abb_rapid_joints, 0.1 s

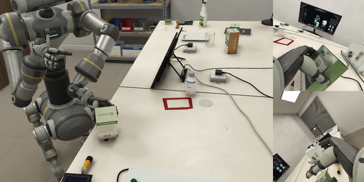R joints 53 11 -27 140 -14 -80 106, 634 -61 1123, 75 65 -13, 66 -74 11, 81, tips 13 -10 103, 18 89 104, 3 90 105, -11 90 102, -24 88 86. L joints 116 6 -129 87 29 -90 -160, 765 28 875, 86 -20 -46, -26 -96 -7, 81, tips 13 7 104, 17 -90 102, 3 -85 106, -11 -86 103, -23 -84 88. Torso joints 165. Camera 1628 -280 1515, -76 41 -50, 51 86 -7
T_ROB_R: MoveAbsJ [53.3,10.9,-27.0,139.5,-14.2,-80.2,105.8], vmax, fine, tool0;
T_ROB_R: g_MoveTo 80.6;
T_ROB_R: Set_thumb [12.5,-10.3,103.3];
T_ROB_R: Set_index [17.8,89.0,104.3];
T_ROB_R: Set_middle [3.3,89.6,105.3];
T_ROB_R: Set_ring [-10.6,89.9,102.2];
T_ROB_R: Set_little [-23.7,87.8,85.8];
T_ROB_L: MoveAbsJ [116.3,5.5,-128.8,86.9,28.8,-89.9,-159.8], vmax, fine, tool0;
T_ROB_L: g_MoveTo 80.6;
T_ROB_L: Set_thumb [13.1,7.3,104.1];
T_ROB_L: Set_index [17.1,-90.2,102.1];
T_ROB_L: Set_middle [3.1,-85.2,106.0];
T_ROB_L: Set_ring [-10.7,-85.5,102.7];
T_ROB_L: Set_little [-23.5,-84.1,87.9];
Set_torso [165.4];

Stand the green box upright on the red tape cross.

T_ROB_R: MoveAbsJ [53.3,10.9,-27.0,139.4,-14.2,-80.0,105.9], vmax, fine, tool0;
T_ROB_L: MoveAbsJ [115.4,5.1,-129.2,85.8,28.4,-89.4,-159.5], vmax, fine, tool0;
T_ROB_L: g_MoveTo 67.4;
T_ROB_L: Set_thumb [12.2,-12.1,107.1];
T_ROB_L: Set_index [17.0,-86.4,103.3];
T_ROB_L: Set_middle [4.0,-66.6,104.9];
T_ROB_L: Set_ring [-10.6,-82.5,103.3];
T_ROB_L: Set_little [-23.4,-83.2,88.7];
